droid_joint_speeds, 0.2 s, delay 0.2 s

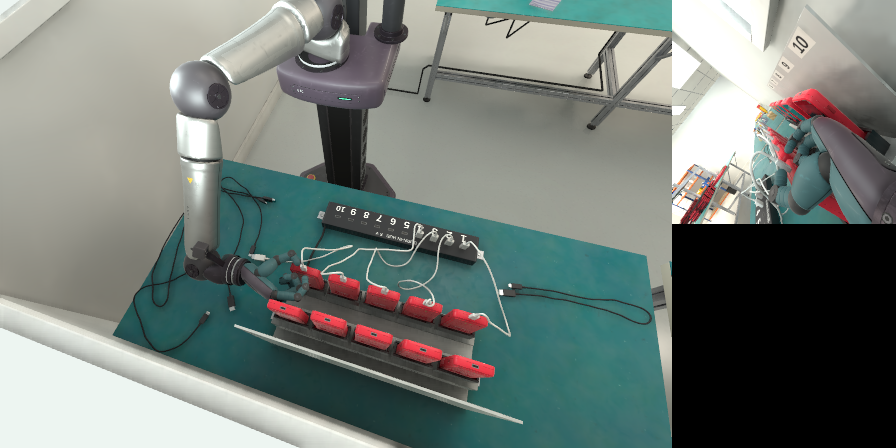R joints 17 85 13 55 -111 -93 133, 585 125 150, -64 77 3, 77 64 0, 13, tips 18 27 106, 17 67 108, 6 43 73, -10 41 62, -22 40 57. Torso joints 743. Base. Camera 755 275 754, -42 -18 -89, -29 96 -6

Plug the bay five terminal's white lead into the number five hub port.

[0.26, -0.19, 0.14, 0.58, 0.43, 0.45, -0.43, 0.87, 0.000, 0.000, 0.000, 0.000, 0.000, 0.000, 0.000, 0.000, 0.000, 0.000, 0.000, 0.005, 0.000, 0.000, 0.000, 0.001, 0.000, 0.000, 0.00]
